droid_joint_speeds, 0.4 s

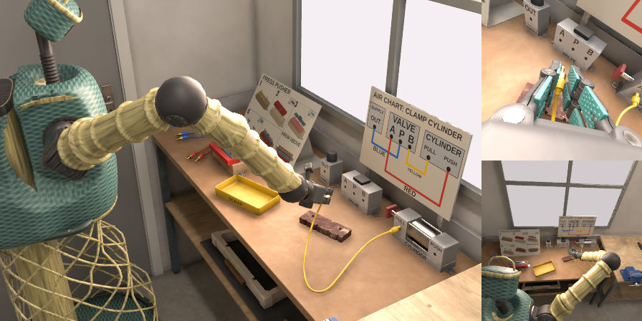R joints 137 42 5 107 84 -19 28, 821 -349 126, 65 51 -56, 61 -79 0, 15. Torso joints 628. Camera 205 -1719 1109, 21 84 -49, 96 -27 -5

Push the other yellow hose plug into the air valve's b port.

[-0.08, -0.26, -0.06, 0.08, 1.53, -0.12, -1.03, 1.00, 0.003]
